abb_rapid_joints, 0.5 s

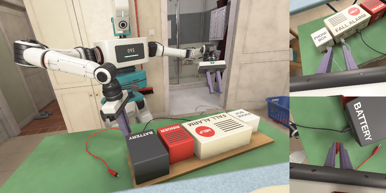R joints 108 55 -120 102 -75 68 3, 459 -258 70, 0 16 -99, 61 -78 -13, 11. L joints 66 57 -61 101 -97 56 -7, 590 192 153, 50 -49 -72, -71 -71 0, 32. Torso joints 312. Base. Camera 909 -471 410, -76 54 -36, 61 79 -9
T_ROB_R: MoveAbsJ [108.2,54.7,-119.6,101.9,-75.1,67.7,3.4], vmax, fine, tool0;
T_ROB_R: g_MoveTo 11.5;
T_ROB_L: MoveAbsJ [65.7,57.0,-61.1,100.8,-96.9,56.2,-6.6], vmax, fine, tool0;
T_ROB_L: g_MoveTo 32.0;
Set_torso [311.6];
Set_base [0.0,0.0,0.0];

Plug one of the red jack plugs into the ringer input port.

T_ROB_R: MoveAbsJ [110.4,40.7,-122.9,103.2,-83.6,68.3,37.3], vmax, fine, tool0;
T_ROB_R: g_MoveTo 0.4;
T_ROB_L: MoveAbsJ [65.5,57.0,-61.2,100.7,-96.9,55.9,-6.9], vmax, fine, tool0;
Set_torso [313.6];
Set_base [-0.1,0.0,0.0];
